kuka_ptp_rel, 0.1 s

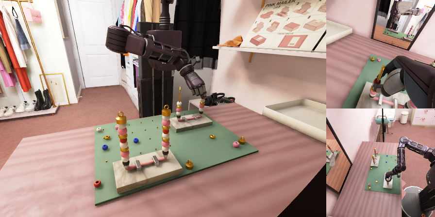R joints 97 36 -109 128 39 -68 126, 469 -3 140, 8 42 -91, 98 -18 0, 6, tips 13 25 105, 13 52 105, 5 37 56, -8 35 50, -18 34 46. Torso joints 654. Base. Camera 992 -435 370, -83 38 -41, 41 91 1

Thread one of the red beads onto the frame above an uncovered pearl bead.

GRIP(0.0)
